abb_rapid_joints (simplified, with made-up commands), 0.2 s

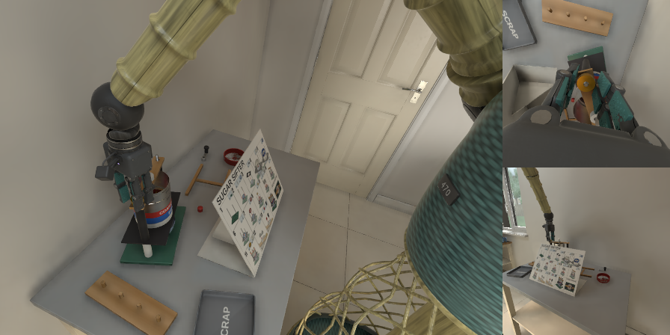R joints 126 -19 9 84 5 -39 122, 808 52 265, 0 1 -100, 97 -26 0, 35. Torso joints 799. Base. Camera 488 408 720, 12 -78 -61, -96 -26 14
MoveAbsJ [125.7,-18.7,9.4,84.2,5.1,-39.3,121.6], v10, fine, tool0;
g_MoveTo 35.2;
Set_torso [798.8];
Set_base [0.0,0.0,0.0];

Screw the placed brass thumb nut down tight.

MoveAbsJ [125.7,-18.2,10.0,84.2,3.9,-39.3,119.2], v20, fine, tool0;
